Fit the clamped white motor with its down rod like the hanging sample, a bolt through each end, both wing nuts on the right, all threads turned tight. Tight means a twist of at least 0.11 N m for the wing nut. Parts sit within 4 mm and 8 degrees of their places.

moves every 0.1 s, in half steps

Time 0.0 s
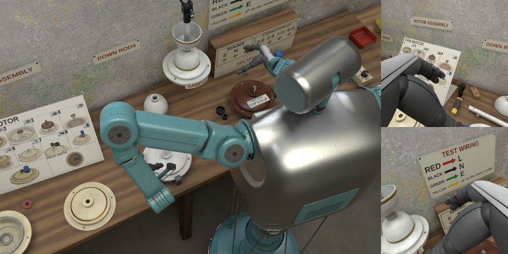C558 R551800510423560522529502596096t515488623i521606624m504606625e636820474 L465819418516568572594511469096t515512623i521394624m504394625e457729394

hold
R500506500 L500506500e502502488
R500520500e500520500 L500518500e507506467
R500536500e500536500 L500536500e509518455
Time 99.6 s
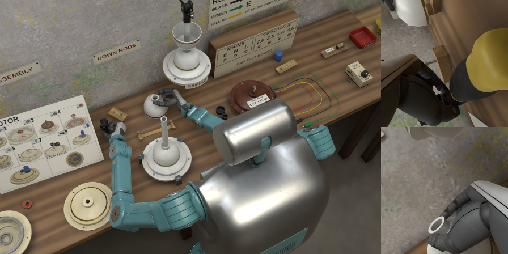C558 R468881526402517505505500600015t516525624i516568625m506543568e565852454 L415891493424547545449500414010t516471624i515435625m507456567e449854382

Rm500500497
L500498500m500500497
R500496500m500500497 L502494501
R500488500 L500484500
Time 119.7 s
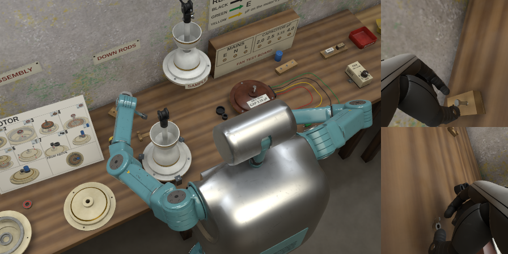C558 R570897498511597524409500540012t517527607i517567608m506543574e655824467 L432881511466594501496500400013t515473624i515433625m506457574e448827415

hold
L497506501
L495512502
L494518503
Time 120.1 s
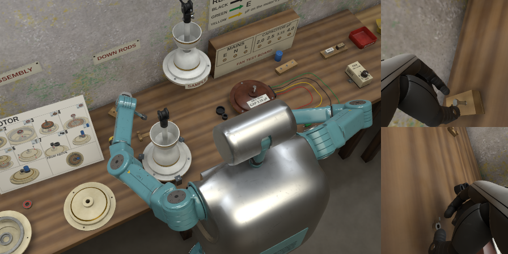C558 R570897498511597524409500540012t517527607i517567608m506543574e655824467 L431883511466594501495500400013t515473624i515433625m506457574e448828415

L492522503
L492522503502500501500
L495516502
L499508502
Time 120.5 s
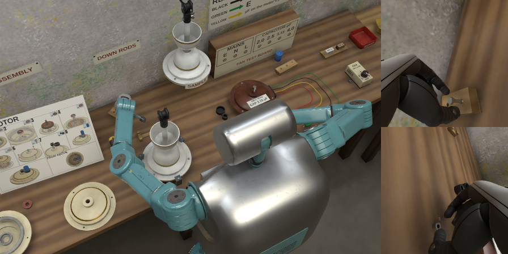C558 R570897498511597524409500540012t517527607i517567608m506543574e655824467 L430887512466594502495500400013t515473624i515433625m506457574e450829416

hold
hold
L498500499t500498500i500503500
Lt500495500i500505500
Li500505500
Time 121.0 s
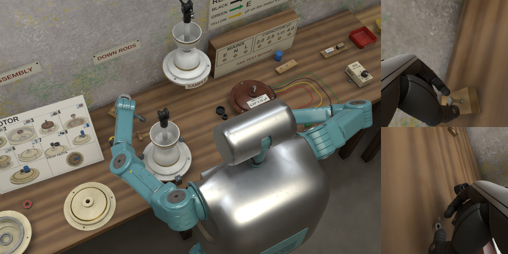C558 R570897498511597524409500540012t517527607i517567608m506543574e655824467 L430887512466594502495500400009t515471624i515436625m506457574e450829416

Lt500496500i500505500
Lt500496500i501505500
Li501505500
Lt500496500i501505500
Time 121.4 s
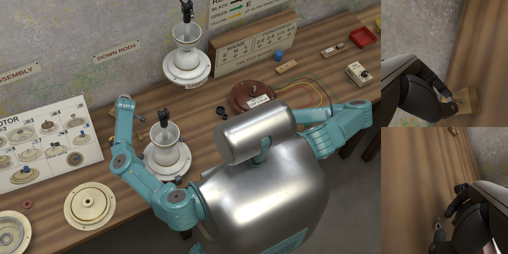C558 R570897498511597524409500540012t517527607i517567608m506543574e655824467 L430887512466594502495500400002t515466624i516442626m506457574e450829416

Lt500496500i500505500
Lt500499499i500503499
Lt501494498i501508497m500500499
Lt501488496i502512495m500500497
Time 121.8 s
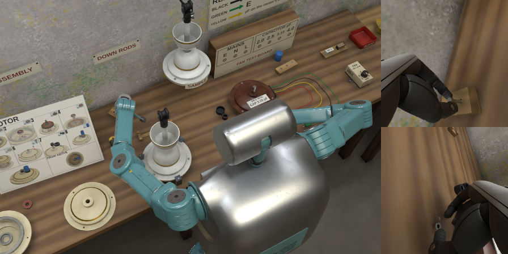C558 R570897498511597524409500540012t517527607i517567608m506543574e655824467 L430887512466594502495500400001t515466624i516444625m506457574e450829416

Lt501485495i502513495
Lm500500497
Lt502486495m500500497
Li502513495m500500497
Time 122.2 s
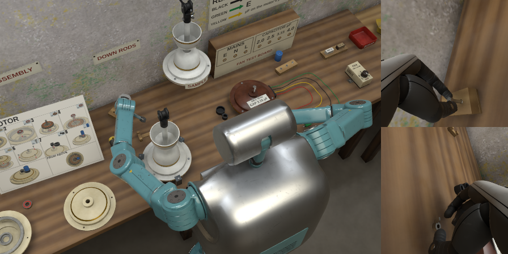C558 R570897498511597524409500540012t517527607i517567608m506543574e655824467 L430887512466594502495500400000t515465624i516445625m506456570e450829416

L500496500m500500497
L500492500
L500482500m500500497
L500470500
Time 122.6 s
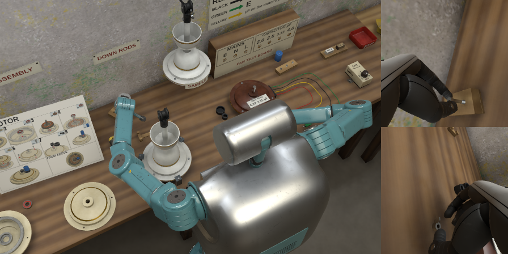C558 R570897498511597524409500540012t517527607i517567608m506543574e655824467 L430884512466594502495500400000t515465624i516445625m507456566e450828416

L502458501
L500452500m500500497e483478498
L500458500e485478499
L500472500
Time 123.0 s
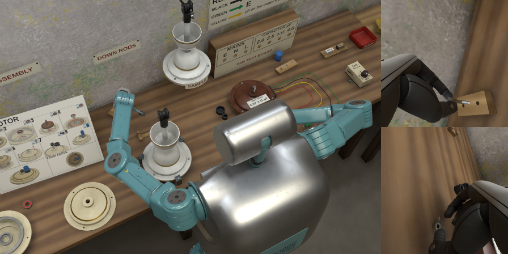C558 R570897498511597524409500540012t517527607i517567608m506543574e655824467 L430875512466594502495501400000t515465624i516445625m507456563e447825415

L500486500m500499499
hold
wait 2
R500502500
R501506503500502500500
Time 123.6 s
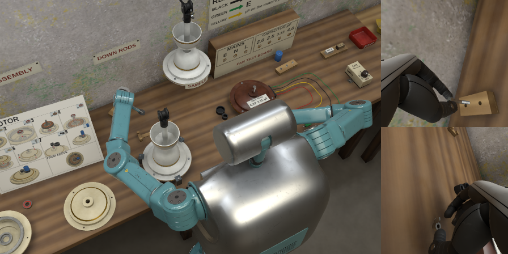C558 R570897498511597524409500540012t517527607i517567608m506543574e655824467 L430874512466594502495500400000t515465624i516445625m507455563e446824415

R501510503
R501512503
R501512503
R500512504500502500500
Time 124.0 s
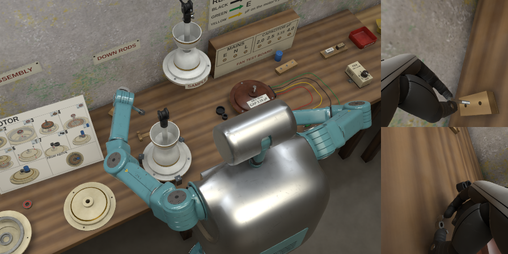C558 R570899498511597524409500541012t517527607i517567608m506543574e654825467 L430874512466594502495500400000t515465624i516445625m507455563e446824415

R501512503
R500512500
R500510500
R500500500
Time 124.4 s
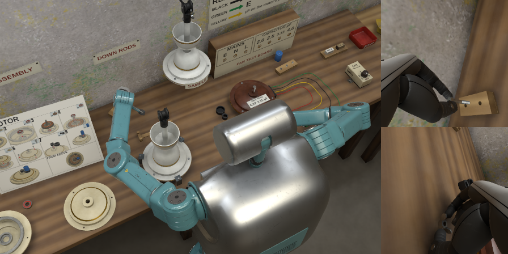C558 R570901499511597524409500542012t517527607i517566607m506543574e654827467 L430874512466594502495501400000t515465624i516445625m507455563e446824415

hold
hold
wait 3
Rt501503500i500498501
Rt501505500i501495501
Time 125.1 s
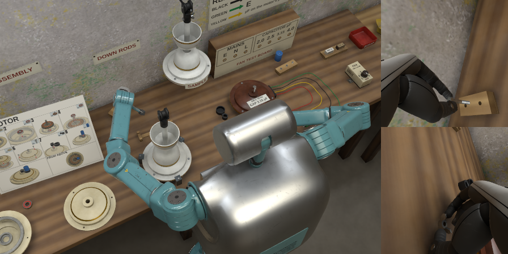C558 R570901499511597524409500542012t517528607i517566608m506543574e654826467 L430874512466594502495500400000t515465624i516445625m507455563e446824415

Ri501495500
Rt500503500i500495500
Ri500495500
Rt500502500i500495500
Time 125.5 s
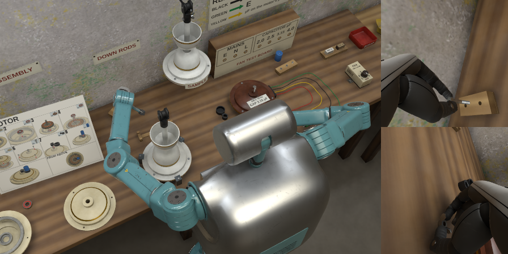C558 R570901499511597524409500542004t518533607i518560608m506543574e654826467 L430874512466594502495500400000t515465624i516445625m507455563e446824415

Rt500502500i501495500
Rt500501500i500499500
Rt500500499i500499499m500500499
Rt501503497i501497498m500500497
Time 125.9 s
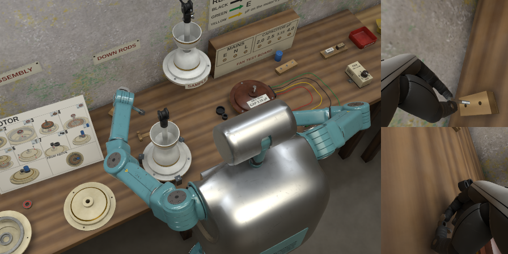C558 R570901499511597524409500542002t517533607i518558608m506543574e654826467 L430874512466594502495500400000t515465624i516445625m507455563e446824415

hold
R500500500t501504498i501496498m500500497
Rt500503499i500496499m500500497
R500496500m500500497
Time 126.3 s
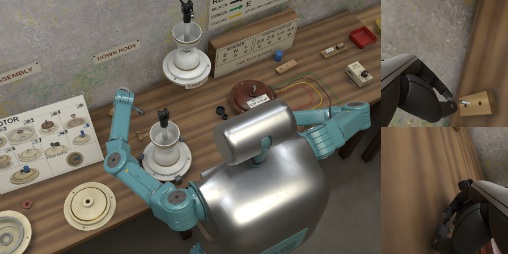C558 R570901499511597524409500542001t518534606i519557607m507543570e654826467 L430874512466594502495500400000t515465624i516445625m507455563e446824415

R500492500t500501500i500498500m500500497
R500482500m500500497
R500474500
R500474500m500501500
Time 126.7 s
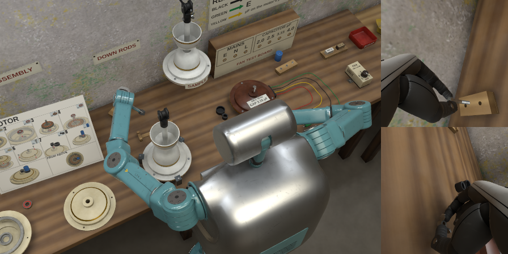C558 R571898499511597524409500542001t518534606i519557608m507543567e655825467 L430874512466594502495500400000t515465624i516445625m507455563e446824415

R500478500
hold
hold
R500500500
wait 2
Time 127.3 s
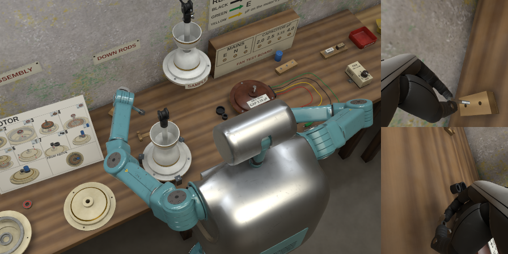C558 R571895499511597524409500542002t518534606i519557608m507544567e655823467 L430874512466594502495500400000t515465624i516445625m507455563e446824415

R492492498495502504500 L505492496502498496500
R481482493491504509500 L509480491504496488500
R466466487486506513500 L515468485506494480500
R455456483479508518500 L520456479508494472500
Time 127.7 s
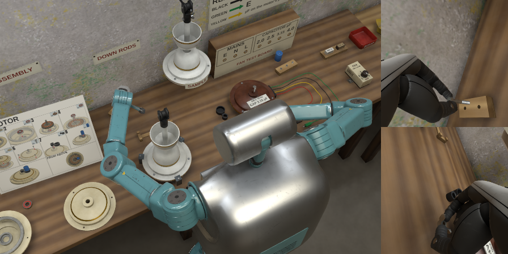C558 R565890497504599516411497545002t518534606i519557608m507544567e655823468 L433870509475597504499504400000t515465624i516445625m507455563e443824412

R448448480475510523500 L524450472508492468500
R442446477474512525500 L524446467509490466500
R440444476474512525500 L525446465509490464500
R442444477473512526500 L522448462510490463500
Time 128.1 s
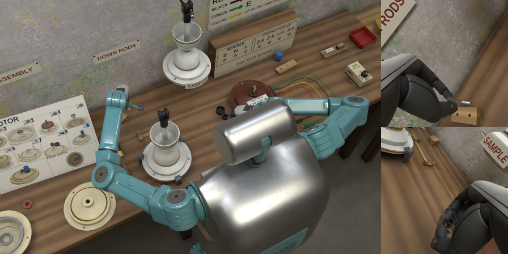C558 R553879491488599497416491554002t518534606i519557608m507544567e652824471 L439858503499599510507510401000t515465624i516445625m507455563e437825404

R442444477473510526500 L520450456509490464500
R440446476474510525500 L520454452509488464500
R440446476474512525500 L518456448509490464500
R442446477473512526500 L513458444509490464500
